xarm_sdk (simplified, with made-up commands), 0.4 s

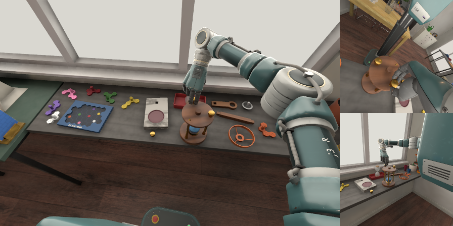R 556 -20 206, 1 1 -100, -98 21 -1, 19, tips 15 29 124, 24 63 125, 6 62 125, -10 43 56, -22 42 51. Base. Camera 128 11 661, 59 11 -80, 18 -98 0
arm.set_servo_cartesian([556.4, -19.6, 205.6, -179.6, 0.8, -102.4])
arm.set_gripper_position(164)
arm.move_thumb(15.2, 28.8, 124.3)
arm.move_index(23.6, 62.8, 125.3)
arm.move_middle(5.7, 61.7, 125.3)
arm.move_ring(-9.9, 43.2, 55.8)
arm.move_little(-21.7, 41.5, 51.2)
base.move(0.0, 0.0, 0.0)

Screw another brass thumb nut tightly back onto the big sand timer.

arm.set_servo_cartesian([555.7, -19.7, 204.2, -179.7, 0.8, -107.4])
arm.set_gripper_position(33)
arm.move_thumb(16.4, 39.9, 121.4)
arm.move_index(22.6, 56.2, 123.4)
arm.move_middle(6.3, 57.5, 123.3)
arm.move_ring(-10.1, 43.5, 55.5)
arm.move_little(-21.3, 41.5, 51.2)
